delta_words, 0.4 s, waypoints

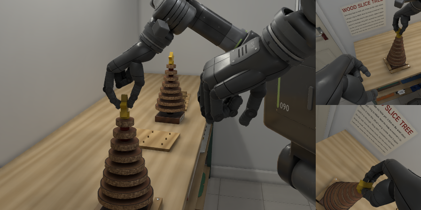R -71 213 763, 0 100 0, -100 0 9, 8, tips 16 37 123, 24 60 124, 7 61 125, -11 43 56, -22 42 51. L 105 160 501, 7 91 40, 99 0 -16, 20, tips 15 -22 124, 15 -71 126, 7 -43 74, -10 -40 66, -22 -39 60. Base. Camera 432, 0 27 96, 100 -1 0

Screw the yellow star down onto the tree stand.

R left 1 down 1 away 1 cw 46 close 8t503522490i498490497m499488495r500500500l501499500 L right 0 tipaway 0 B500500500
